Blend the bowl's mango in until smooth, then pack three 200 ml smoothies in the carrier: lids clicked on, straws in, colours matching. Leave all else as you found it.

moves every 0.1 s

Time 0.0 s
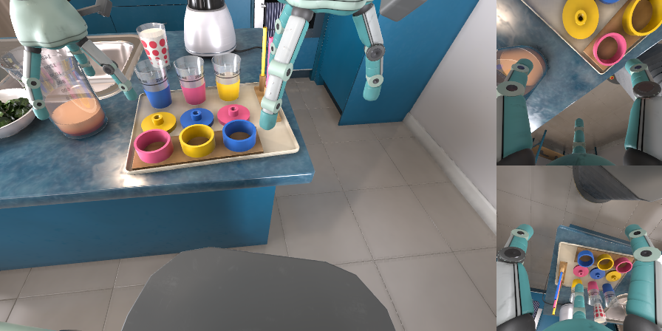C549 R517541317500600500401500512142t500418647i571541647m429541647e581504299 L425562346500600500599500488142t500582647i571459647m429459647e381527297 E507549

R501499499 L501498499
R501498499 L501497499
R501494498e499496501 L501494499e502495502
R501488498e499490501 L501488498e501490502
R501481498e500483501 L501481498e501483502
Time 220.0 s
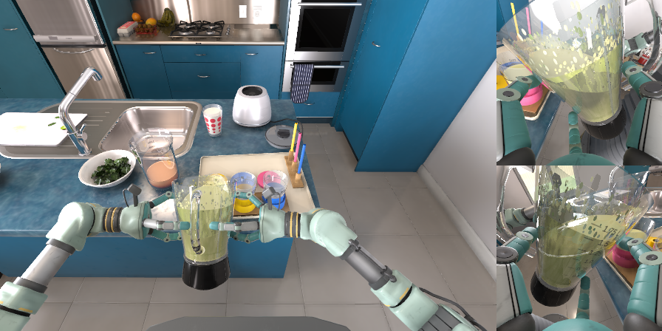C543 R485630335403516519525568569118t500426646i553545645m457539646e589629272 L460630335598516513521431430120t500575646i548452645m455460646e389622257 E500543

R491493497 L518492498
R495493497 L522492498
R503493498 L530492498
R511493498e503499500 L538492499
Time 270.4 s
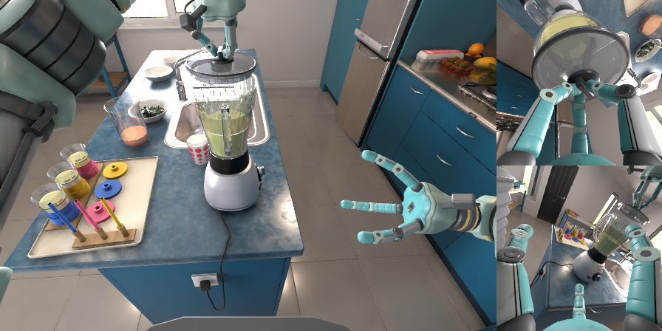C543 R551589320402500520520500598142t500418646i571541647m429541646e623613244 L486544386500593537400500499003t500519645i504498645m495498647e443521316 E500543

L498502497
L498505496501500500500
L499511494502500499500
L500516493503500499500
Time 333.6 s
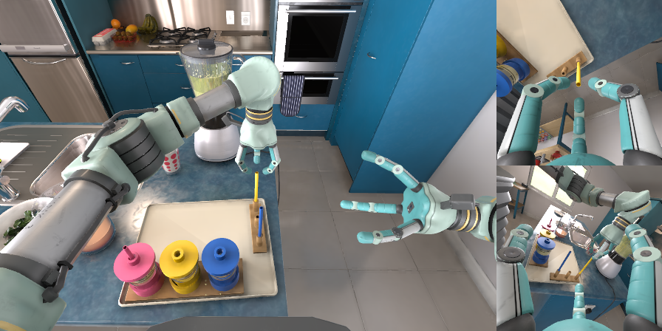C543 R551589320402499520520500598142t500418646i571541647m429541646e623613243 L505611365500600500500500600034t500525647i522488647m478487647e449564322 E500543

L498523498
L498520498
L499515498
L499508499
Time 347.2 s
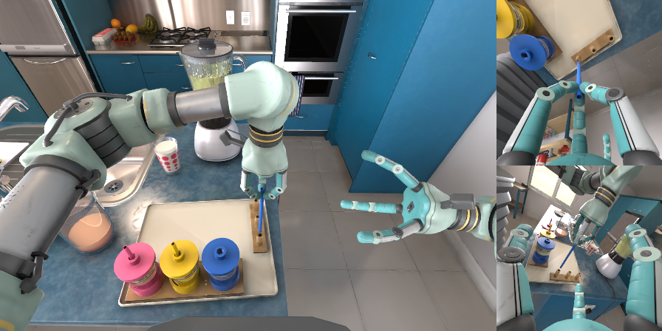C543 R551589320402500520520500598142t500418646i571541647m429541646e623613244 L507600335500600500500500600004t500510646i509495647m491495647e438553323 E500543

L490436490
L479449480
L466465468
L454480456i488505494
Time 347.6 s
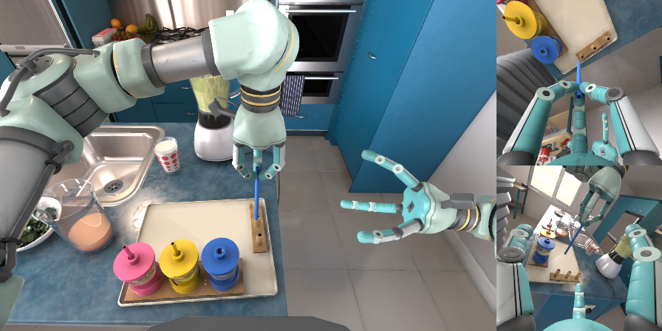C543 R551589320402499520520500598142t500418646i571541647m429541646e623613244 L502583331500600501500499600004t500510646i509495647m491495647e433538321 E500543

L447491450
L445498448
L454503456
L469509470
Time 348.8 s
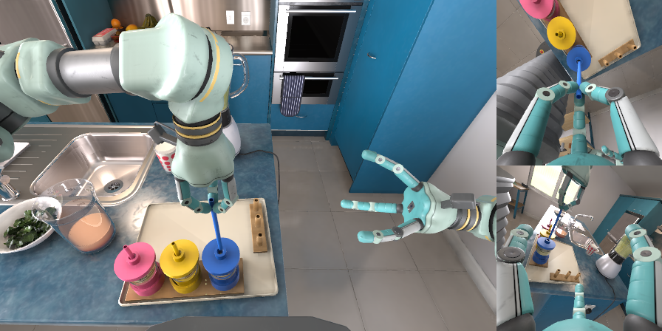C543 R551589320402500520520500598142t500418646i571541647m429541646e623613244 L483584313500600500500500600004t500510646i509495647m491495647e414535315 E500543

L498500498
L498502498e499509502
L497506497e498511502
L497510497
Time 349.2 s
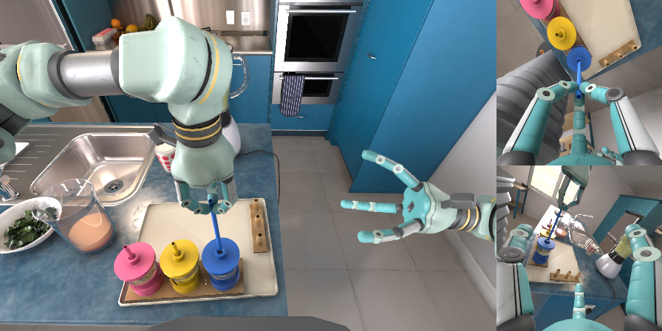C543 R551589320402500520520500598142t500418646i571541647m429541646e623613244 L483585313500600500500500600004t500510646i509495647m491495647e414537315 E500543

L497514498
L498519498
L499525499500501500500
L499533499
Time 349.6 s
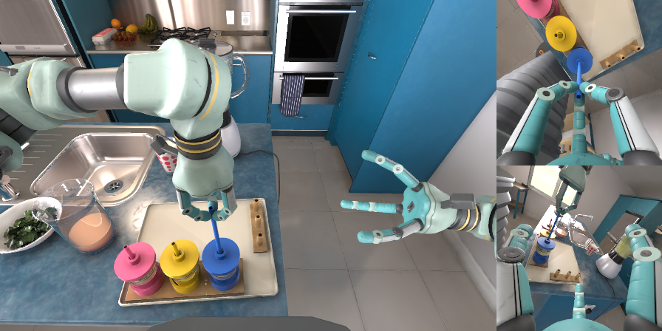C543 R551589320402500520520500598142t500418646i571541647m429541646e623613244 L483590312500600500501500600004t500510646i509495647m491495647e413541316 E500543

L500543499
Re500500502 L500550500e500550503
L500555500e501556501
L500551500
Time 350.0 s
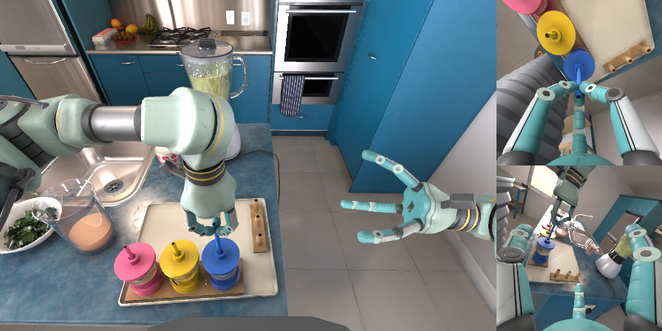C543 R551589320402500520520500598142t500418646i571541647m429541646e623613244 L483604313500600500501500600004t500510646i509495647m491495647e414554317 E500543

L500542499
L499531498
L499520498
L499511498
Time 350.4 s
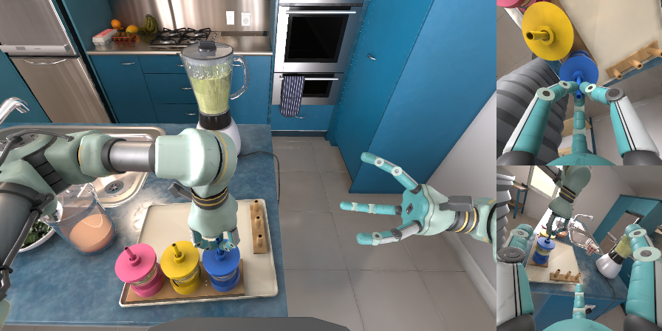C543 R551590320402500520520500598142t500418646i571541647m429541646e623614243 L483617313500600500501500600004t500510646i509495647m491495647e414567317 E500543

hold
L499501499
hold
hold
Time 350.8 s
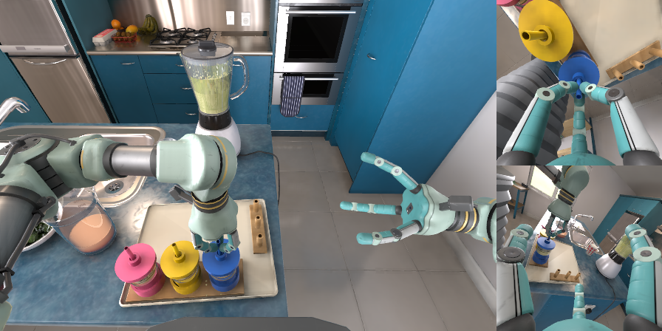C543 R551590320402500520520500598142t500418646i571541647m429541646e623614243 L483619313500600500501500600004t500510646i509495647m491495647e414568316 E500543

Lt500496498i494503497m506503497
Lt500499500i499500500m501500500
Lt500502500i501499500m499499500
Lt500503500i502499500m498499500
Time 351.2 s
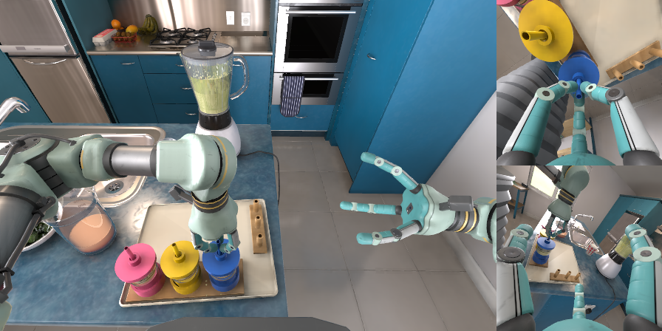C543 R551590320402500520520500598142t500418646i571541647m429541646e623614243 L483619313500600500501500600006t500510647i510494647m490495647e414568316 E500543

Lt500504499i503498499m497498499
Lt500508499i507496499m493496499
Lt500512500i511494500m489494500
hold
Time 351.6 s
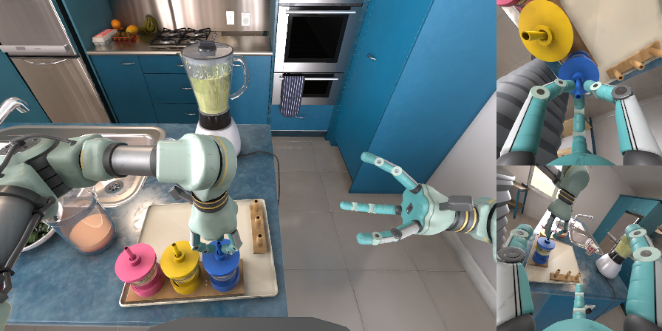C543 R551590320402500520520500598142t500418646i571541647m429541646e623614243 L483619313500600500501500600020t500519646i516491646m484491646e414568316 E500543

hold
hold
Lm499499500
hold
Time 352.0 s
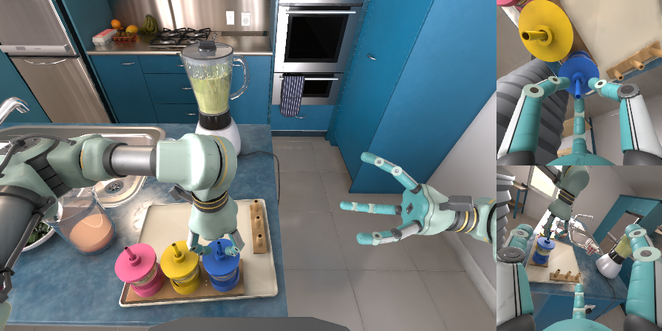C543 R551590320402500520520500598142t500418646i571541647m429541646e623614243 L483619313500600500501500600034t500525646i522488647m478488647e414568316 E500543

L499496499
L499491499
L499481499
L499468499
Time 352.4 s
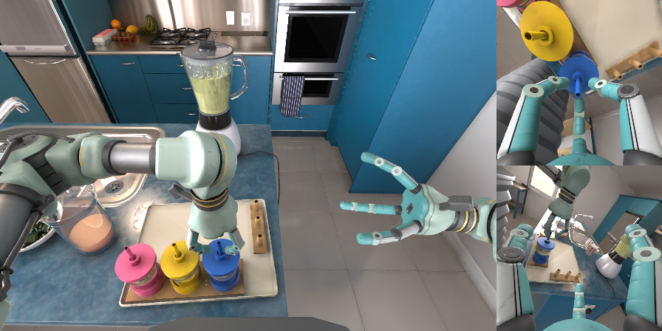C543 R551590320402500520520500598142t500418646i571541647m429541646e623614243 L483617313500600500501500600034t500525646i522488647m478488647e414566317 E500543

L497457498
L492450497
L479451496
L462458493e463470484
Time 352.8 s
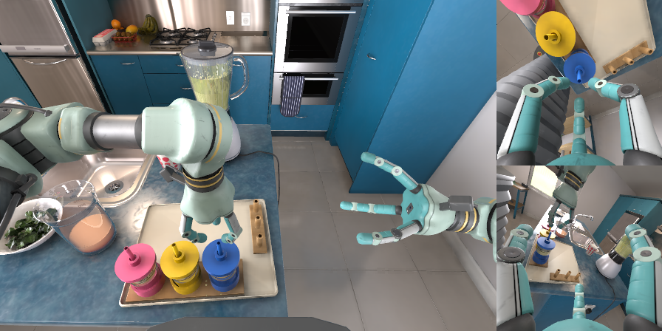C543 R551590320402499520520500598142t500418646i571541647m429541646e623614243 L481604313500600500501500600034t500525646i522488647m478488647e412553317 E500543

L445465491
L432471489
L426473488
L424475487
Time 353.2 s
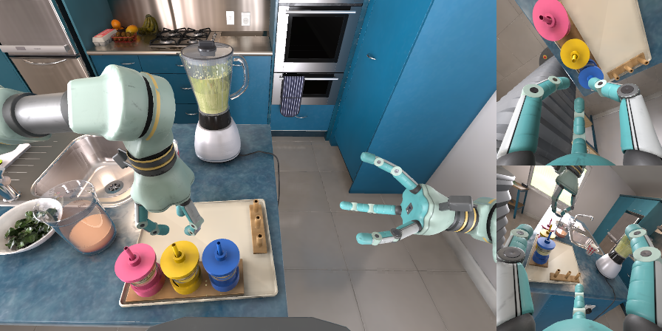C543 R551590320402500520520500598142t500418646i571541647m429541646e623614243 L464594310500600500501500600034t500525646i522488647m478488647e394546307 E500543

L424475487
L424476487
L426476488
L429477488
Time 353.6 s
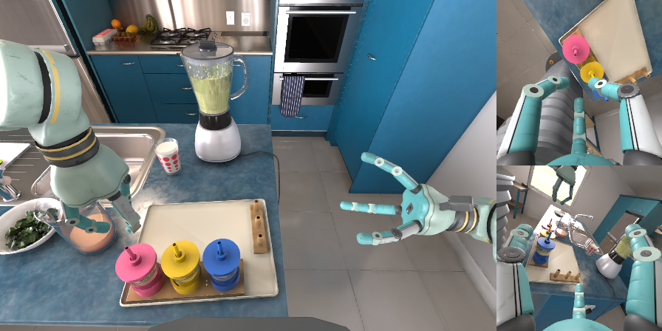C543 R552590320402500520520500598142t500418646i571541647m429541646e623614244 L441587307500600500501500600034t500525646i522488647m478488647e375543289 E500543

L438480490
L452484492
L468489494
hold
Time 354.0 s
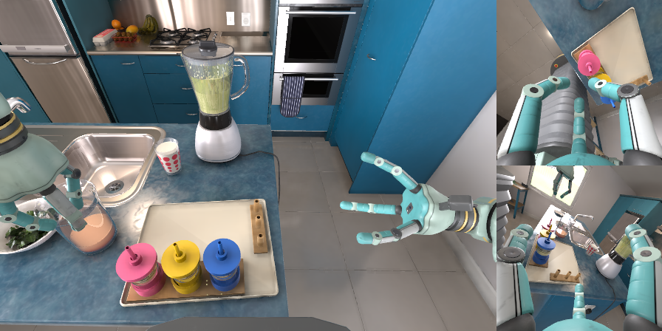C543 R552590321402500520520500598142t500418646i571541647m429541646e624614244 L425581304501600500501500600034t500525646i522488647m478488647e365543273 E500543

hold
hold
hold
hold
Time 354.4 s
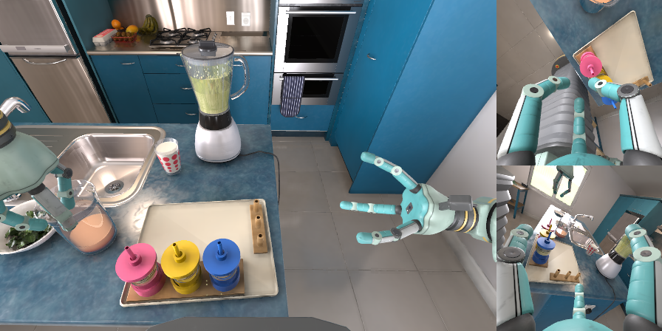C543 R552590321402500520520500598142t500418646i571541647m429541646e623614244 L423581304500600500501500600034t500525646i522488647m478488647e364543271 E500543

hold
hold
hold
L501499499
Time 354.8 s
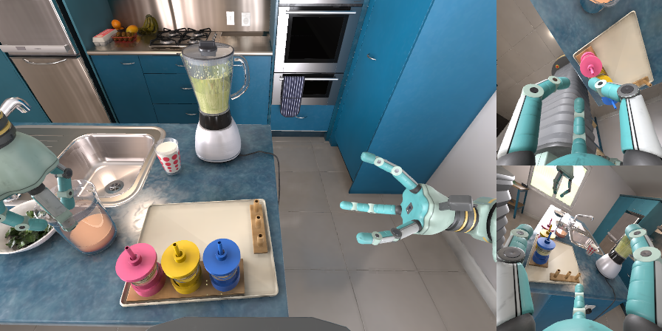C543 R552590321402500520520500598142t500418646i571541647m429541646e623614244 L423581304500600500501500600034t500525646i522488647m478488647e364543272 E500543

hold
hold
hold
hold
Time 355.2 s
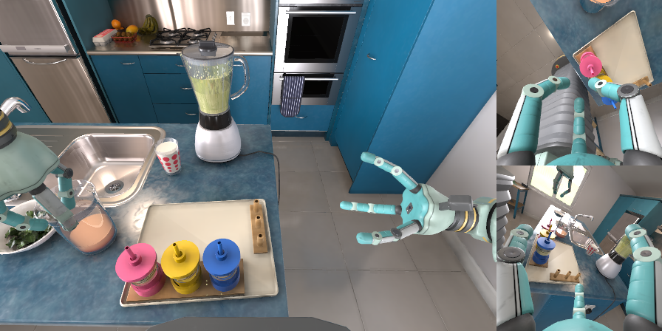C543 R552590321402500520520500598142t500418646i571541647m429541646e623614244 L423581304500600500501500600034t500525646i522488647m478488647e364543272 E500543

hold
hold
hold
hold
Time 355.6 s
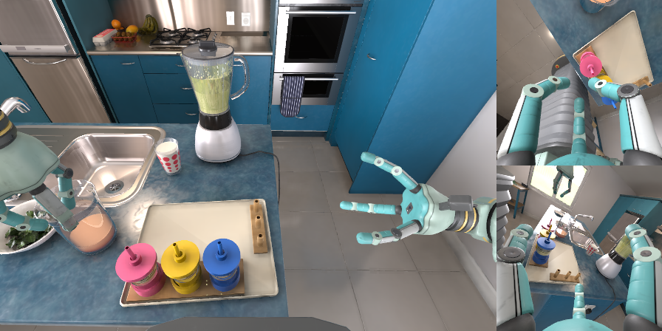C543 R552590321402500520520500598142t500418646i571541647m429541646e623614244 L423581304500600500501500600034t500525646i522488647m478488647e364543272 E500543

hold
hold
hold
hold
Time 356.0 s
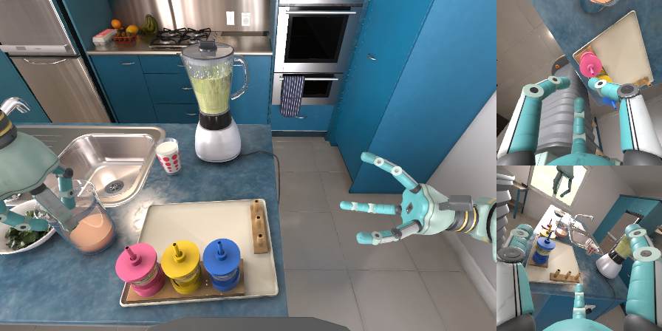C543 R552590321402500520520500598142t500418646i571541647m429541646e623614244 L423581304500600500501500600034t500525646i522488647m478488647e364543272 E500543

hold
hold
hold
hold
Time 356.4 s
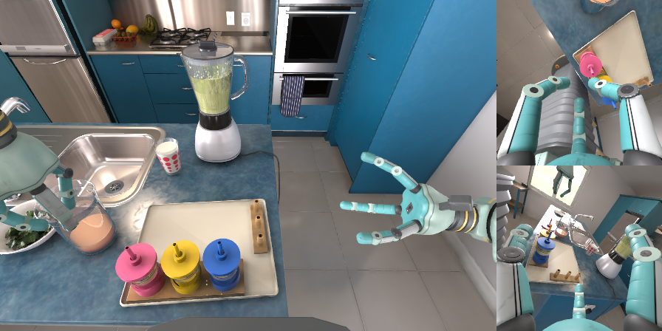C543 R552590321402500520520500598142t500418646i571541647m429541646e623614244 L423581304500600500501500600034t500525646i522488647m478488647e364543272 E500543

done
